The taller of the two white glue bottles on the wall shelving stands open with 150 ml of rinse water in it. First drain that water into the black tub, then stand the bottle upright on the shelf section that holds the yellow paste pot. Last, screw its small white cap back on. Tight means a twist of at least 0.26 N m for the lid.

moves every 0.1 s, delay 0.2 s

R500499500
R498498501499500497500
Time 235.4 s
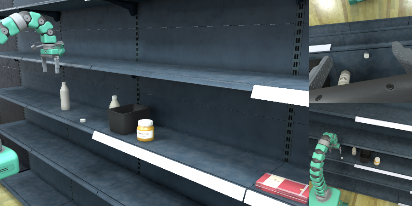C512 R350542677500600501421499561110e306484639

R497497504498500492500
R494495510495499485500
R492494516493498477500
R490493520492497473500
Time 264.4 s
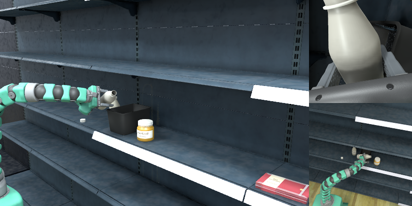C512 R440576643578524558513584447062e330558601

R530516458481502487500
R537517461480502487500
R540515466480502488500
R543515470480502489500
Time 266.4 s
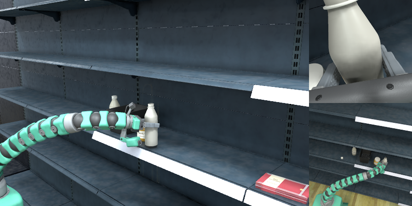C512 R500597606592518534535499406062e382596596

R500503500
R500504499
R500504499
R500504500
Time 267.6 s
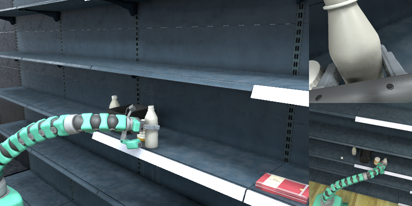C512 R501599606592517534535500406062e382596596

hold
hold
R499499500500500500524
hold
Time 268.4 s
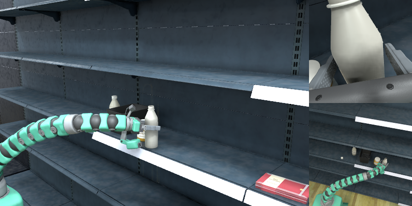C512 R500599606592517534535500406086e382596596

hold
hold
hold
hold
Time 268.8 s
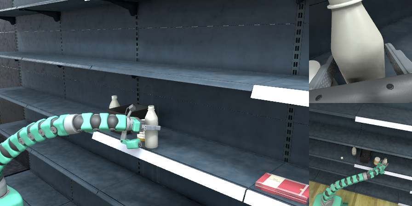C512 R501599606592517534535500406086e382596596

hold
hold
hold
R491499496
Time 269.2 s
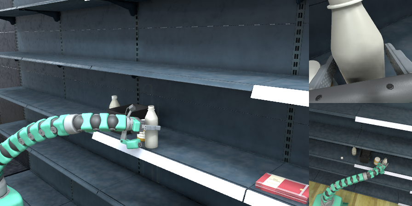C512 R501599606592517534535500406086e382596596

R482499492
R470498492
R464501493
R458499502
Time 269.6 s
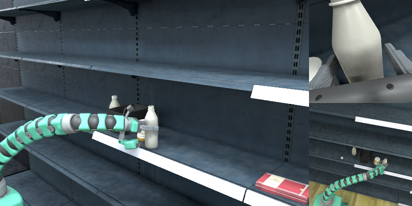C512 R496599604592517534535500406086e374591593

R458503513500499502500
R456504524500497502500
R457505529
R458506531499496501500
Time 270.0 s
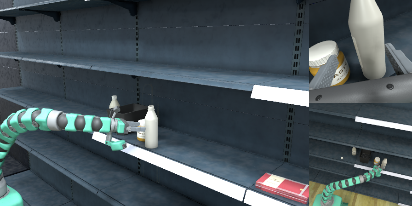C512 R478601608592517536536500407086e356583587

R458506534499495501500
R459505534499495502500
R460505535499496502500
R461505536500496501500
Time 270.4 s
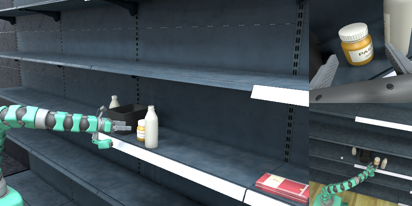C512 R459603622590517541542500409086e341581584

R462506537500496501500
R463506538499495501500
R464506537499495501500
R464507538500496502500
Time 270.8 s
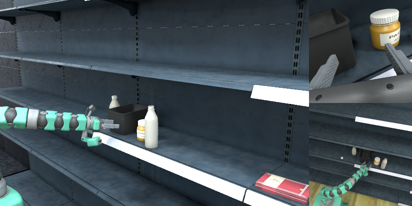C512 R442605639587518546547500412086e331583583

R464506538500496502500
R463506538500495501500e488505504
R465507537500495501500e491505506
R465507539500496501500
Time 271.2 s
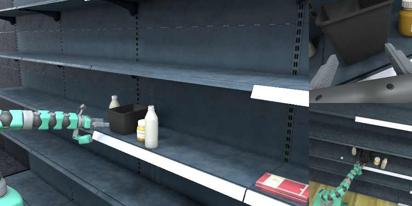C512 R425608656583518552553500415086e325586583

R464505539500496501500e493502511
R463504540500495501500e493497514
R464505540499495501500e494494517
R464505541500495500500e494492520
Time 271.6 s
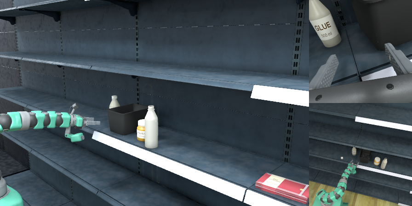C512 R408610672580519557558500419086e321588587

R463504542500495500500e496494521
R466504537500496501500e497496519
R474502528500497501500e498494517
R478501523500497500500e497493515
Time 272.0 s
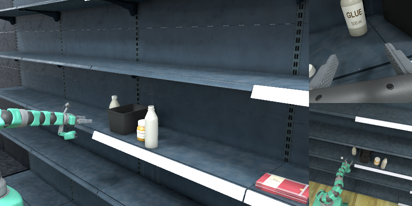C512 R392613689576520562564500423086e319586596

R479501523500497500500e492485520
R480500522500497500500e483473529
R481499521500497499500e475467536
R482500520500497499500e474472537
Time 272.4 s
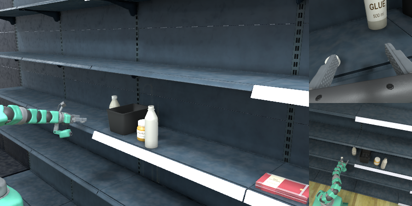C512 R383614699573520565566500425086e315578605

R485500517500498500500e480483529
R490499513e487491518
R494498507500499501500e494496509
R497498503500499500500e498498503
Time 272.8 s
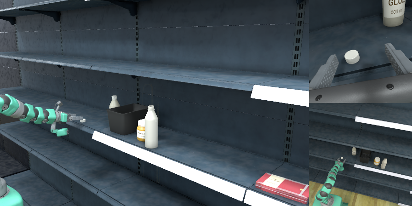C512 R376616706572521566568500427086e306570617

hold
hold
hold
hold
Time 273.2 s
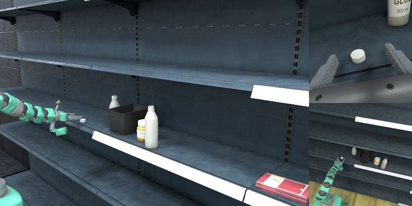C512 R375615707571521567569500427086e305569618

hold
hold
hold
R501502503500500500472
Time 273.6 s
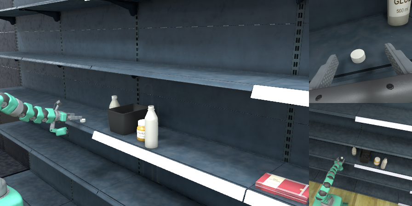C512 R375615707571521567569500427086e305569618

R503506508
R506512513e521511507
R508514516500499500500e530516506
R510513516e529516506
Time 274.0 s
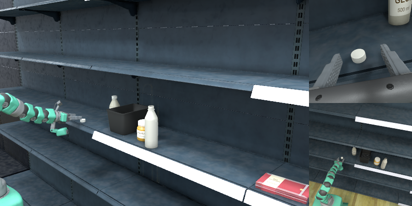C512 R376617709571521567569500427058e310571620

R510509514e526514506
R510508511e521513505
R508505508e517511503
R505502505e511507502
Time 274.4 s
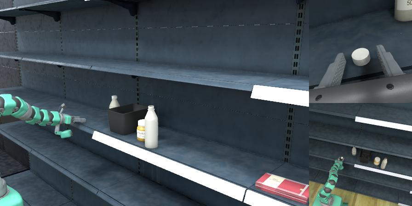C512 R380622716570521568569500428058e321577623

R503500503e507504501
Re504503501
R502500501
hold
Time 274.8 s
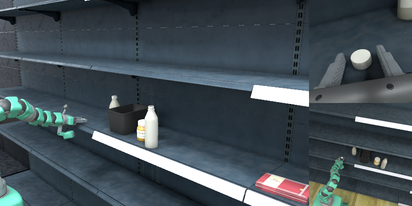C512 R382623718570520568570500428058e324580623

hold
hold
hold
R502500500499501500460
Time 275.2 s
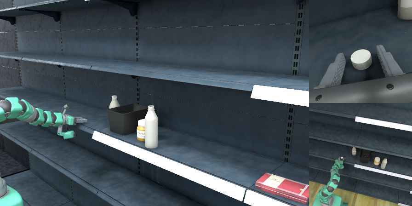C512 R382623718570520568570501428058e324580623

R502500500499501500460
R502500500499501500460
R502500499499500500490
R500500500500500500490
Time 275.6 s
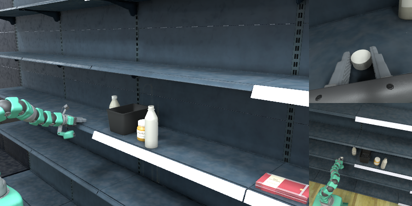C512 R382623718570520568570501428032e324580623

R501500499500501500490
R500500500
hold
hold
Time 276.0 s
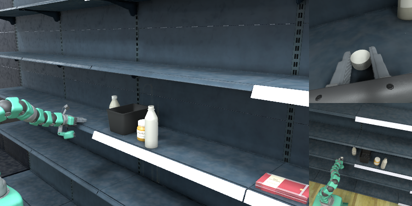C512 R382623718571520568569500428032e324580624

hold
hold
hold
hold
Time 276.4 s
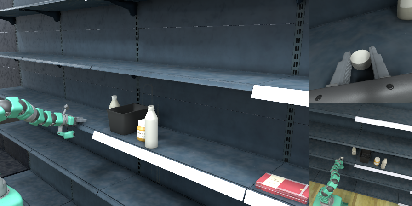C512 R382623719571520568569501428032e324580624

hold
hold
R500498500
R500494500e500494499
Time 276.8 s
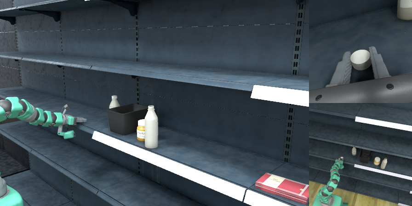C512 R382623719571520568569501428032e324580624

R500487499e501489499
R501482499e501484499
R500478499e500480500
R500475500e499477500
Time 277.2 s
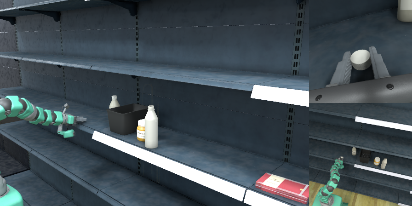C512 R382620719571521568569500428032e324575624

R500471500e497474500
R500473500e497475500
R499476499e499478499
R499478500e501480499
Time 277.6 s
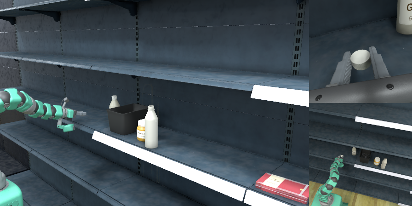C512 R382609718571521568569500428032e323564624

R500477500e501479499
R500477500e500479500
R500478500e500480500
R499480500e501481500
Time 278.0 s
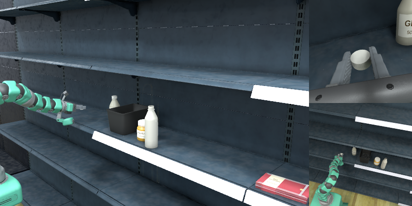C512 R382600718571521568569500428032e323555624

R500479500e501480499
R500478499e501479499
R500477499e501479499
R499477500e500478500
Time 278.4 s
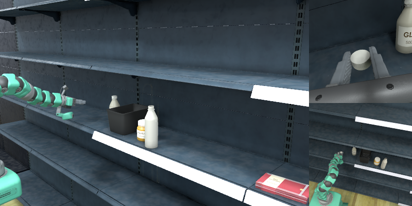C512 R382591718571521568569500428032e323546624

R500477500e500478500
R500477500e500479500
R500477500e500480499
R499478500e500480499
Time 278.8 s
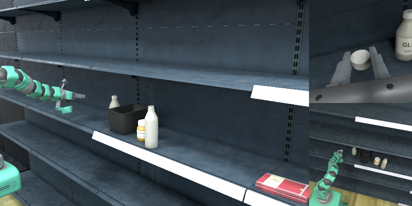C512 R382582718571521568569500428032e323537624

R500478500e500479500
R500478500e500479500
R500478500e500479499
R499478499e501480499
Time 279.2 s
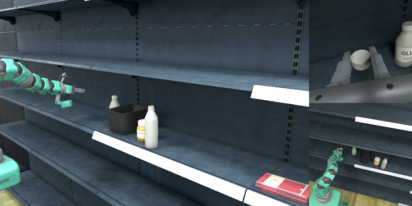C512 R382573719571521568569500428032e323528624

R500478499e501480499
R500481500e502482499
R500486500e504486500
R500490500e503491500
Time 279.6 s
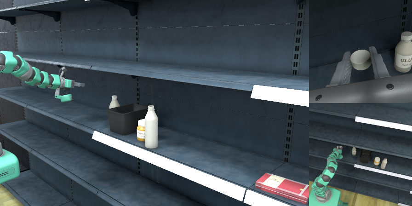C512 R382564718571521568569500428032e323520624

Re501496500
hold
hold
hold
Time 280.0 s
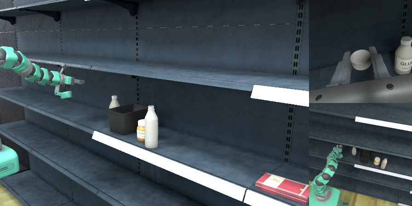C512 R382561719571521568569500428032e324517624

hold
R505499492e509511486
R512501483e517523472
R519502475500501501500e521533462
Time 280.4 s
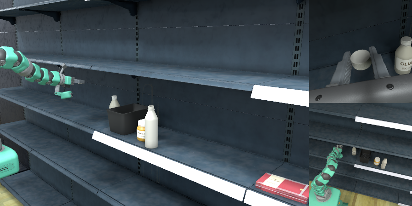C512 R382561718571521568569500428032e325519622

R521502472e518535461
R523502468e512531463
R527502463500501500500e506524465
R530502460499501501500e503513469
